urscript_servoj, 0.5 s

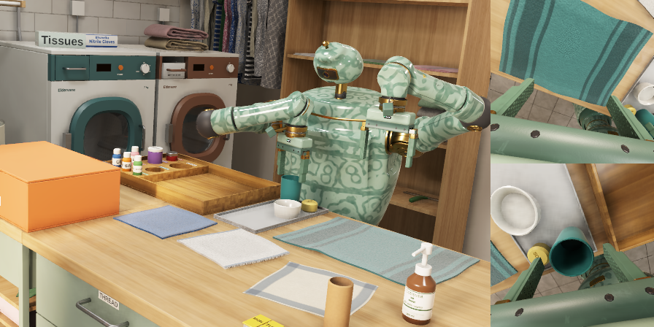R joints 100 17 -71 123 -133 136 -102, 356 -35 99, 0 0 -100, -38 -92 0, 90. L joints 138 49 -101 89 162 -134 89, 516 297 234, 1 1 -100, -4 -100 -1, 110. Torso joints 228. Base. Camera 2022 754 545, -85 -48 -22, -51 86 8
servoj([1.7528, 0.2937, -1.2371, 2.1480, -2.3257, 2.3770, -1.7749]) # right
rq_move(47) # right
servoj([2.4092, 0.8482, -1.7569, 1.5520, 2.8299, -2.3445, 1.5515]) # left
rq_move(0) # left
set_torso([0.228])
set_base([0.000, 0.000, 0.0000])

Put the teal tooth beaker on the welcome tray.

servoj([1.6949, 0.3083, -1.2913, 2.1713, -2.3688, 2.3196, -1.7460]) # right
set_base([0.000, 0.000, -0.0001])
